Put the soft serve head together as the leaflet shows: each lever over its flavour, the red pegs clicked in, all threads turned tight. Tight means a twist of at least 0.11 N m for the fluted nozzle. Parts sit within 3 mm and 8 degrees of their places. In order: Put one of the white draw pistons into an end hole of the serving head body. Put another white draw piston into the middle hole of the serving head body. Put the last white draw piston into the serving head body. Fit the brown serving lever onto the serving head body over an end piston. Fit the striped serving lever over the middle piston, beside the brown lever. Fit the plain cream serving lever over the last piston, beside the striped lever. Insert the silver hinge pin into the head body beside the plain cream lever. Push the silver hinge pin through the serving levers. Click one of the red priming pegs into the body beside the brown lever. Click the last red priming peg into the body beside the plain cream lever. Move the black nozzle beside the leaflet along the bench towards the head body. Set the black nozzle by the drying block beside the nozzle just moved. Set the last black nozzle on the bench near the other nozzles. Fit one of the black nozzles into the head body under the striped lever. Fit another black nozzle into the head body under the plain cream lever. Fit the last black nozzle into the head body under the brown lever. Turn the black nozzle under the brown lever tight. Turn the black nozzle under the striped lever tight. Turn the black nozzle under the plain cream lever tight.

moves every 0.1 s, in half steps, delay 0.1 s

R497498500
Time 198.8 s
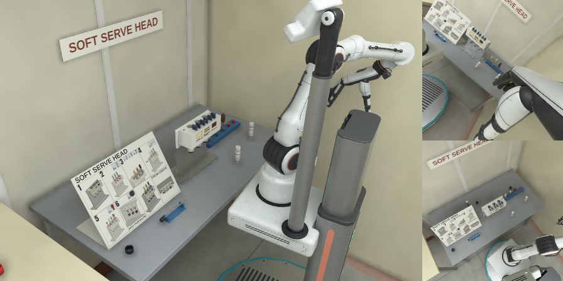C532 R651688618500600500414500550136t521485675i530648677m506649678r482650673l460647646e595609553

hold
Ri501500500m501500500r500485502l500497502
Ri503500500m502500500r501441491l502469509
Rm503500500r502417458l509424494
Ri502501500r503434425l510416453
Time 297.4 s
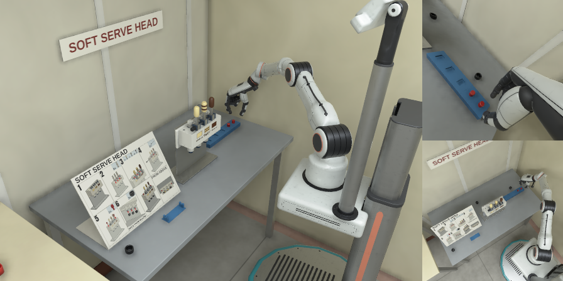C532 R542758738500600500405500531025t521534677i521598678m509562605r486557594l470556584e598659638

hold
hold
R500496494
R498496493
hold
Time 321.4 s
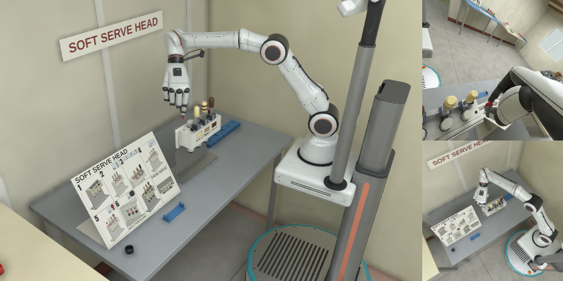C532 R476690612499600498511498401003t521548676i523581678m509564589r485560580l469560572e566624616

R503502500
R504520501
R506540500
R506546500
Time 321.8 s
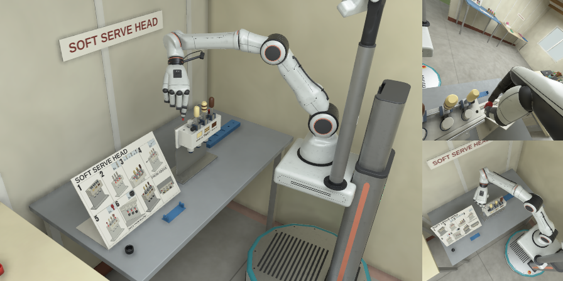C532 R476693612499600498511498401003t521548676i523581678m509564589r485560580l469560572e566624616

R504538498
R504520498
R503504500
hold
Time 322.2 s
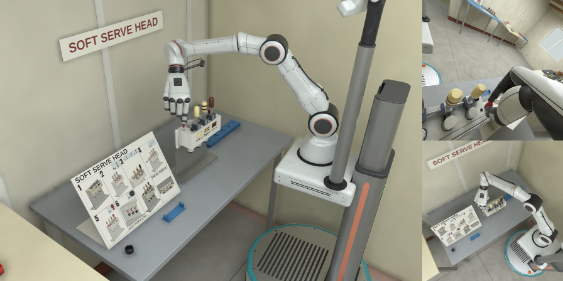C532 R476701611500600498511498401003t521548676i523581678m509564589r485560580l469560572e566625616

hold
R504498501
hold
R504504504
R503516508501500501500
R503522508
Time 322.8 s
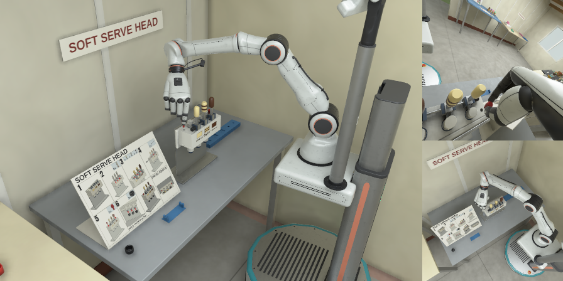C532 R476701612499600498511498401003t521548676i523581678m509564589r485560580l469560572e566624616

R503520505
R503510503500500500500
hold
R503498500
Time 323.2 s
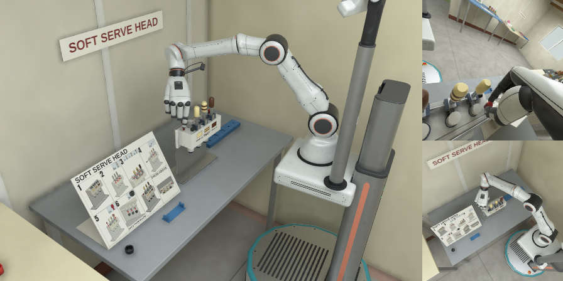C532 R476705613499600499511499401003t521548676i523581678m509564589r485560580l469560572e565625616

hold
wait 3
R506500502
hold
hold
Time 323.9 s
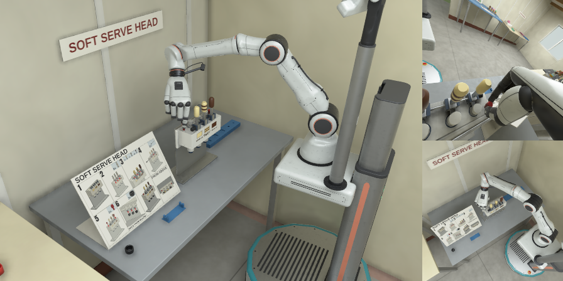C532 R477705613499600499511499401003t521548676i523581678m509564589r485560580l469560572e566625616

hold
R503508503501500499500
R501516501501500496500
R501522501501500496500
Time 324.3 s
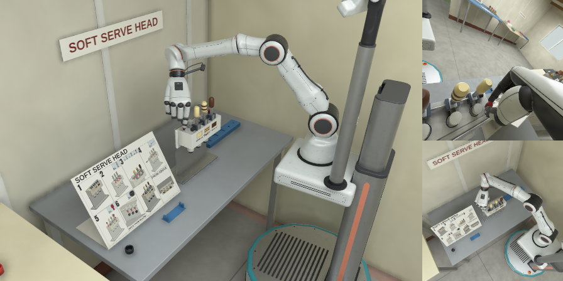C532 R477706613500600499511499401003t521548676i523581678m509564589r485560580l469560572e565625616

R501526501501500496500t504520493i503482493r500501499
R501524501503500497500
R501528501503500497500
R501522501t502518495i503480493
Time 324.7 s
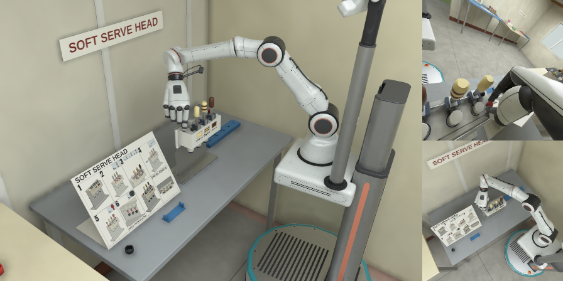C532 R476709613502600500510499401003t521548676i523581678m509564589r486561579l469560572e563627616

R503522503
R503522503501498499500
hold
R504516504
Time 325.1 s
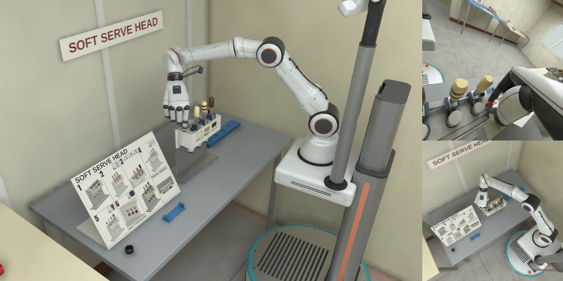C532 R476709612503600499511499401004t521547676i523580678m509564589r486561579l469560572e562628617

R504510504
R503504503
R503498503
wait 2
R504498501t502514496i503485495
Rt501505499i501495499
Rt500499500i500501500
Rt500499500
Rt500498500i499501500
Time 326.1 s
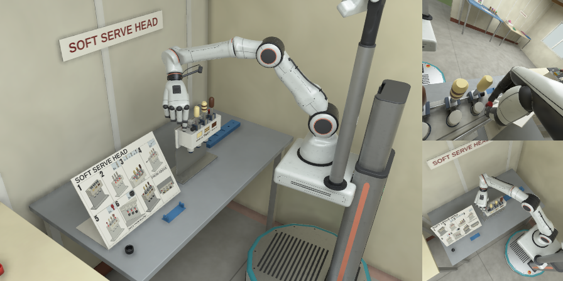C532 R476709613504600500511500401006t520546676i523583679m509564589r486561579l469560572e563628616

Rt500498500i499502500
Rt500495500i499507500m500499502r500499502l500499502
Rt501495500i499510499m500501505l500500504
Rt501498500i499509499m500500507r500497508l501499505
Rm500499505r500498506l502497508
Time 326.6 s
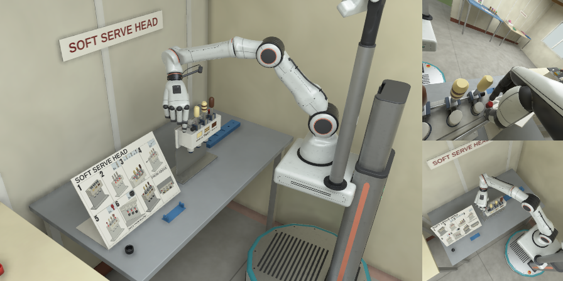C532 R476709613504600500511500401015t521541676i522591678m509564593r486560582l468559575e563628616

Ri500499500m500496507
Rm499498506r500500503l500499503
Rm499500507r500500503l500500503
Rm500500503r500500503
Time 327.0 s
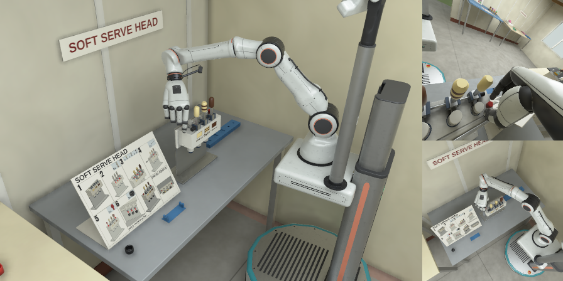C532 R476709613504600500511500401014t521541676i522592678m509561601r486558589l469556582e563628616

Rm500501503r500500503
R503494500t500496500i499503500r500500503l501499501
R498472493500502500500t500491500i499508500
R493454481500506500500i500507500
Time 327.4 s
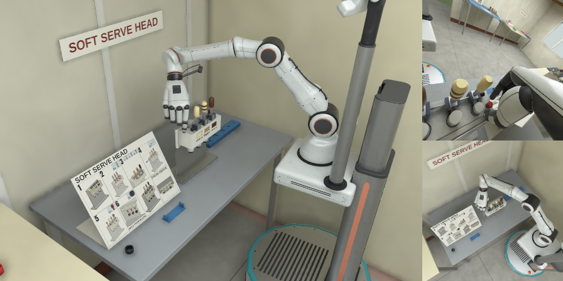C532 R476708613504600500511500401017t521539676i521594678m509562605r486558593l470555585e563628616

R480460447501514501500i500505500r500500501
R468480416501522501500
R461492399500524500500
R461496399499526501500
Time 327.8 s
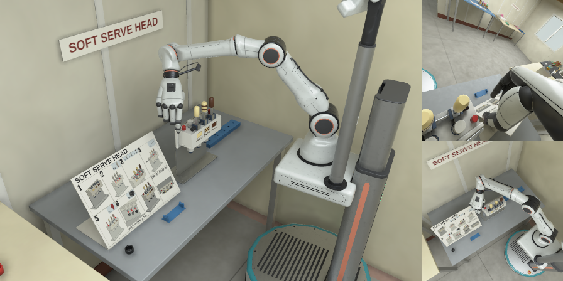C532 R471702599504600501499501400027t521533676i522600678m509562605r486557594l470555585e563626612

R460498400499526504500
R460498398500526506500
R461498399500526506500
R460498400498526506500
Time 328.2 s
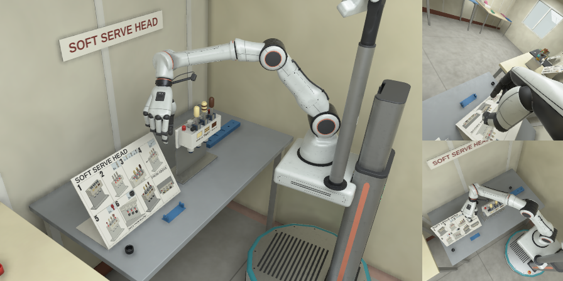C532 R462702577505600501480502402027t521533676i522600678m509562605r486557594l470555585e563626604

R458498399498526506500
R460500400498526506500
R461506399499526507500
R461516402500528506500
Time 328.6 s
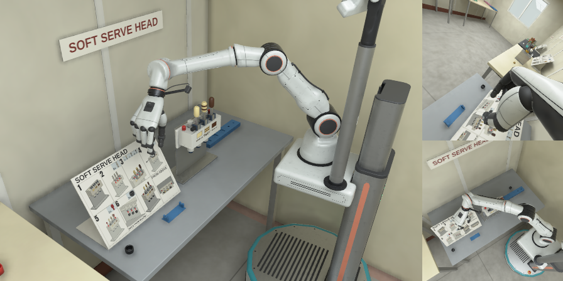C532 R453702555504600500461502408027t521533676i522600678m509562605r486557594l470555585e561627596

R462530405499528504500
R463540409498530506500
R466554414499530507500
R470562420500530506500
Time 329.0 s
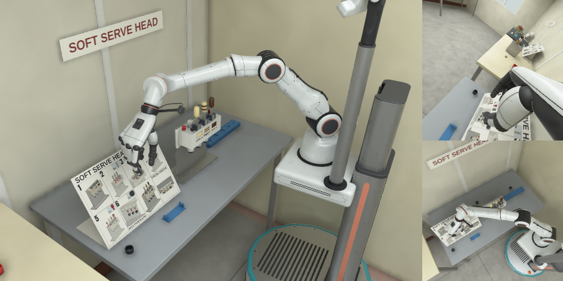C532 R444710535504600500442502418027t521533676i522600678m509562605r486557594l470555585e558631587

R473576428500530506500
R475584438499528507500
R481592446499526507500
R483594453500526506500
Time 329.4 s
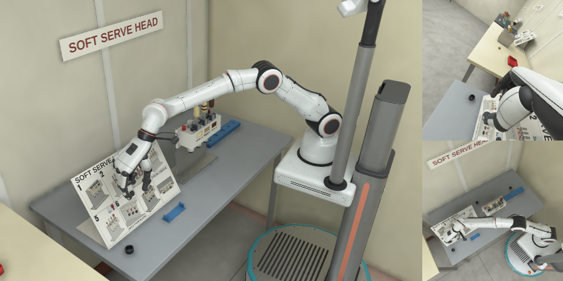C532 R438727520503600500426502432027t521533676i522600678m509562605r486557594l470555585e554638579

R484596454500526506500
R483598456500526506500
R485596457499524504500
R486594458499524504500
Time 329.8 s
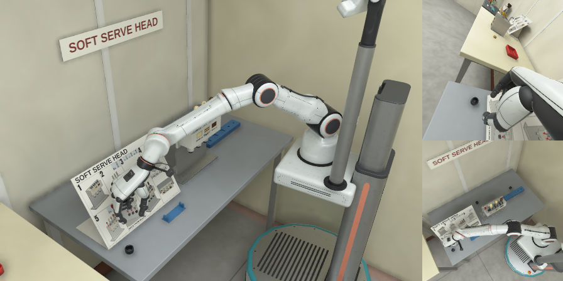C532 R434748510502600500415502448027t521533676i522600678m509562605r486557594l470555585e550647571

R489576467502520504500
R493554475502514504500
R495526488
R500508497
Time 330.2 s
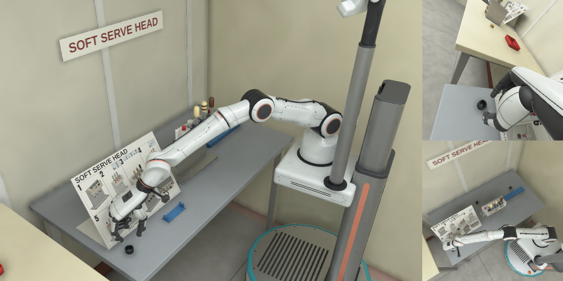C532 R432763504501600500409501459027t521533676i522600678m509562605r486557594l470555585e546659564

hold
hold
R503516497
R501532493
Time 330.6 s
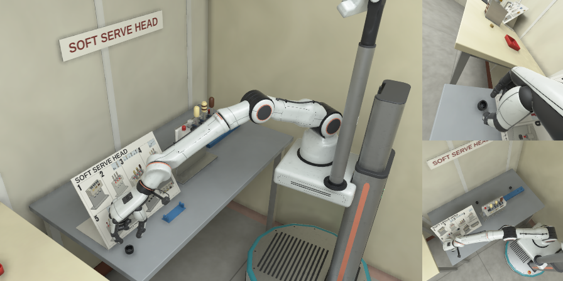C532 R431763504500600500409500459027t521533676i522600678m509562605r486557594l470555585e546660564

R501542493500502500500
R501536496
R503532500
R503526500
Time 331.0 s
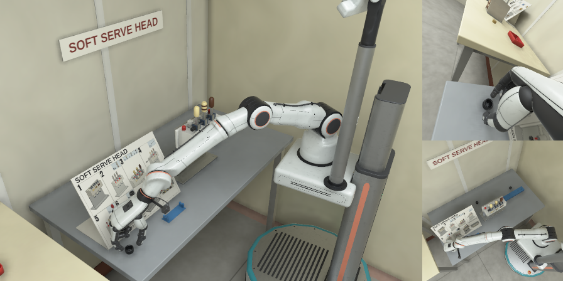C532 R431772502501600501408501460027t521533676i522600678m509562605r486557594l470555585e544665562

R501514501
hold
hold
hold
Rt501504500i500498500
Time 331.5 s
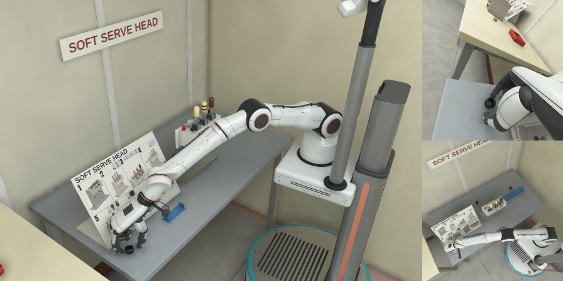C532 R431775502500600500408500460027t521533676i522600678m509562605r486557594l470555585e544667562

Rt500509500i500492500
Rt500512500i500489500
Rt500510500i500489500
Rt500503499i500497499m500500499r500500499l500500499
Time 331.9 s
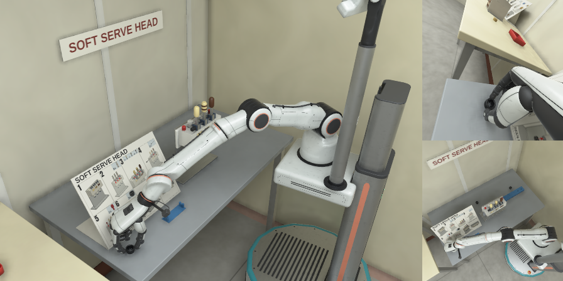C532 R431775502500600500408500460014t521542677i522592678m509562605r486557594l470555585e544667562

Rt501505498i501494498m500500496r500500496l501501497
Rt501510497i501491497m500499495r500500496l501501496
Rm500500495r500500496l501501496
Rt501510498i501490498m500500495r500500496l501501496
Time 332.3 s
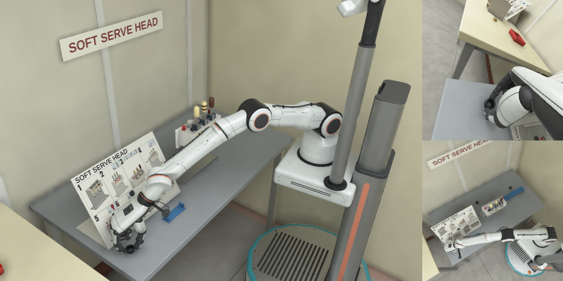C532 R431775502500600500408500460012t521543676i522591678m509562601r486557590l470556581e544667562

Rm500500496r500501496
Rm500500496r500501496l500501497
Rm500500496r500501496l500501497
Rm500500496r500501496l500501497
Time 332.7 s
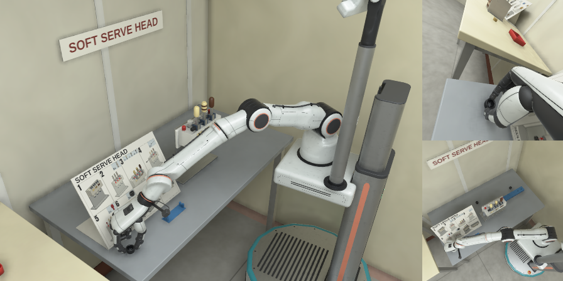C532 R431775502500600500408500460012t521543676i522590678m509562595r486558585l470557577e544667562

R504492501m500500496r499501496l500501497
R509470505500498500500
R518446513500496500500m500501497r499502498l500501498
R539442534499490501500
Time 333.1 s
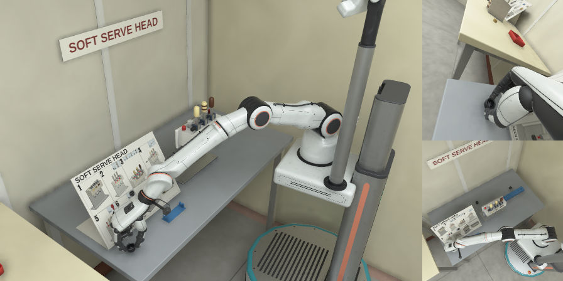C532 R432771503500600500409500459012t521543676i522590678m510562591r486559581l469559573e544665562

R563456553500484500500
R575468563501480499500
R578474563500480497500
R578482563500480497500
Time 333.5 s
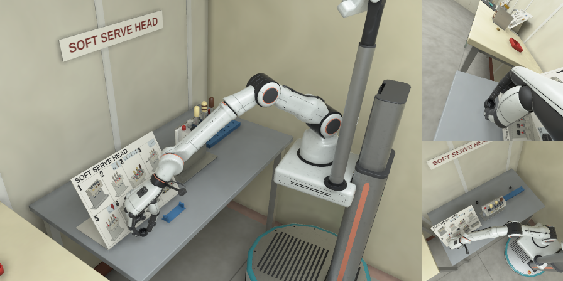C532 R445763514498600500414499448013t521543676i521590678m510563589r485560580l469559572e551646569

R573488562500482497500
R572492561501482496500
R575494563501480496500
R581496566500478497500
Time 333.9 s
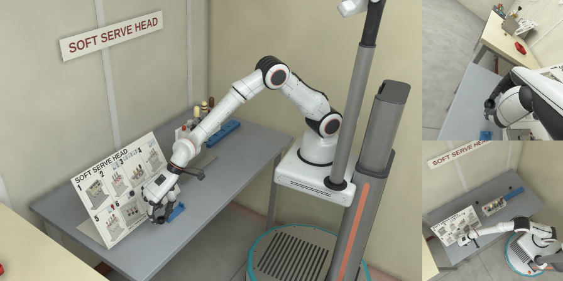C532 R460760527498600500422499437013t521543676i521590678m510563589r485560580l469559572e559632577

R585498570500478497500
R588500573500478494500
R588504573500478494500
R590508574501478496500
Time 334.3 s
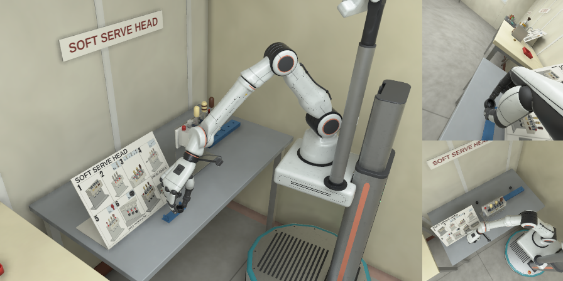C532 R477759542498600500433499426013t521543676i521590678m510563589r485560580l469559572e567623586

R588510573500478497500
R587514571500478497500
R587520571501478496500
R587522571501476496500
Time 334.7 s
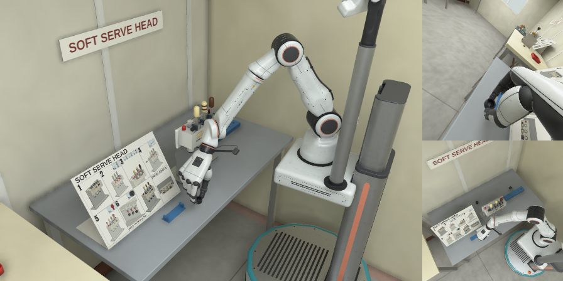C532 R495762558498600500446498416013t521543676i521590678m510563589r485560580l469559572e573617594

R584524569501478496500
R581526566501480496500
R567524554501482496500
R548520540501486496500
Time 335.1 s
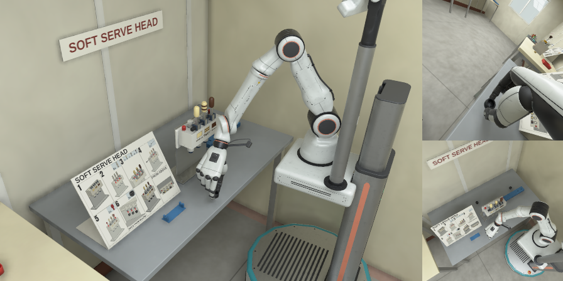C532 R512767572498600500459499409013t521543676i521590678m510563589r485560580l469559572e576615601

R525512520
R510504506
hold
hold
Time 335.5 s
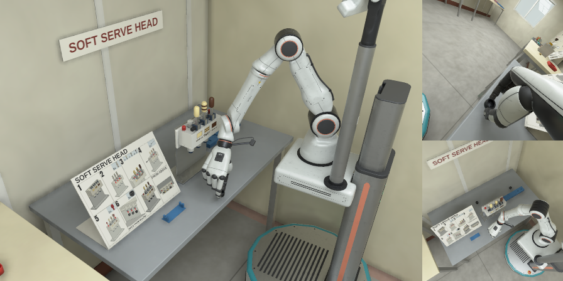C532 R517769576499600500463500407013t521543676i521590678m510563589r485560580l469559572e576616604

hold
hold
R500498500
R499498501
hold
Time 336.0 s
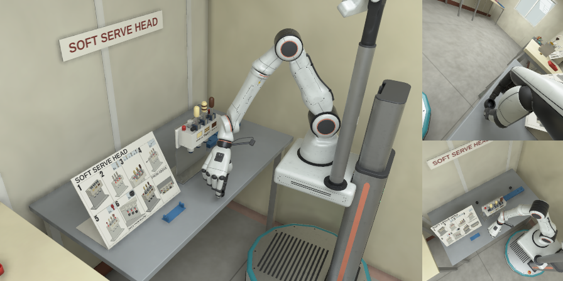C532 R517769576500600500463500407013t521543676i521590678m510563589r485560580l469559572e576616604

hold
hold
R500512500501500499500
R496524499501500496500
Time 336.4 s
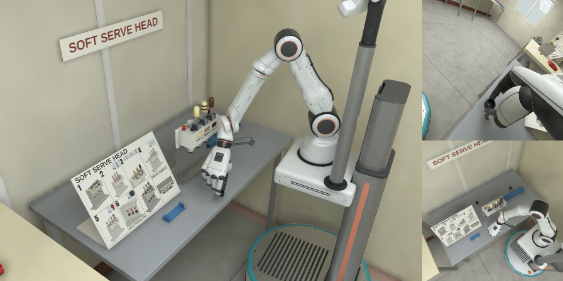C532 R516769576500600500463500407013t521543676i521590678m510563589r485560580l469559572e576616604

R496528499
R497522500500500497500
R499516501
R500512500
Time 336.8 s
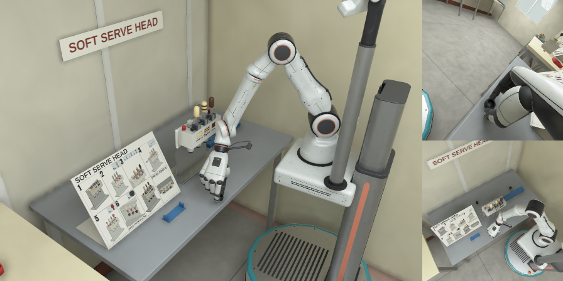C532 R515775575503600501463502407013t521543676i522590678m510563589r485561580l469559572e570620604

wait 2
Rt500508498i501493498m500501500
Rt500503499i500498499m500501500
Rt500499500i500501500m500499500
Rt500499500i500502500m500499500
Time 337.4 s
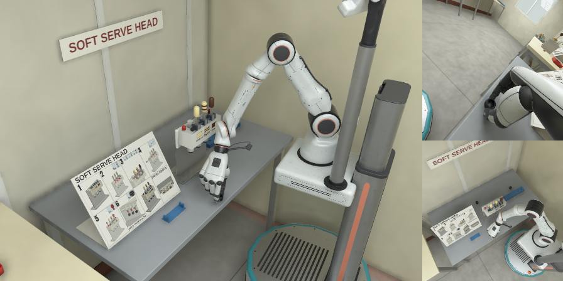C532 R515775575503600501463502407014t521542676i522590677m510564589r485561580l469559572e569620604

Rt500499500i500503501
Rt500498500i500504501
Rt500495500i499508501m500500503r500499502l500499502
Rt500492500i499512501m500497505r500498506l500500504
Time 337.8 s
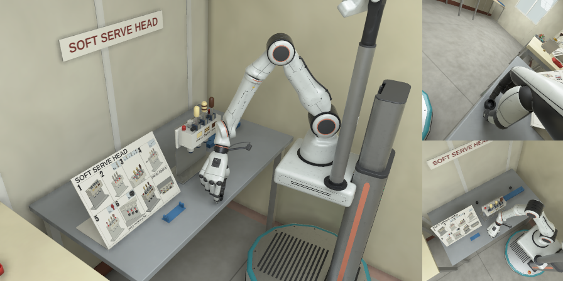C532 R515776575503600500463501407016t521539677i522590677m510563589r485561580l469559572e569620604

Rt500495500i499514501m499499509r500499505l500499505
Ri499514501m499500506r500498509l502497507
Ri499512501m500500504l501497506
Rm500500503r500499506l501498504
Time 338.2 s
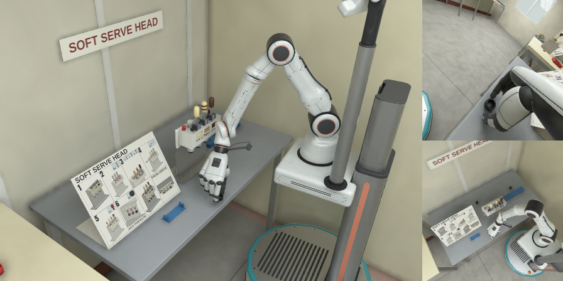C532 R515776575503600500463501407026t521533676i522599677m509561598r486558587l469557579e569620604

Rm500500503l500500503
Ri499506501m500501506r500500502l501500502
Ri499505502m500500503
R503500500m500500503
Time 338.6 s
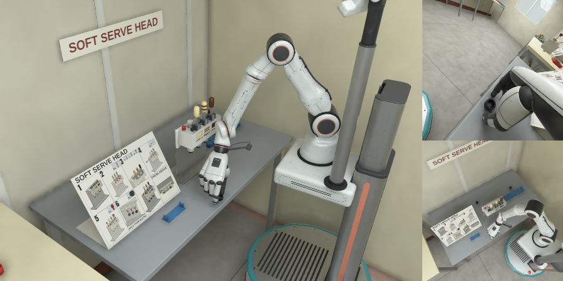C532 R515776575503600500463501407028t521533676i521602677m509561602r486557593l469556584e569620604

R504476501
R509448502i499503501m500501502
R520418507501504501500i500496499
R536406513501506501500i500494499
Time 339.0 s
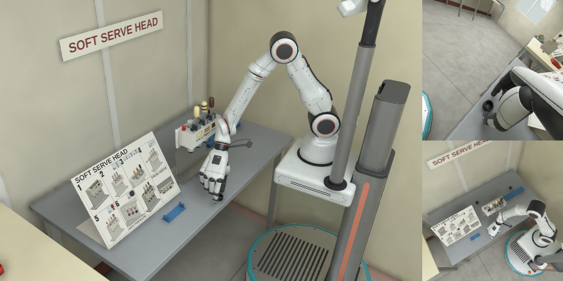C532 R516770576503600500463501407030t521533676i521607679m509561605r486557594l470555584e574617604

R545400516501508499500i500494499
R546402517500510497500
R546406517500510497500i500498500
R546406517500508497500
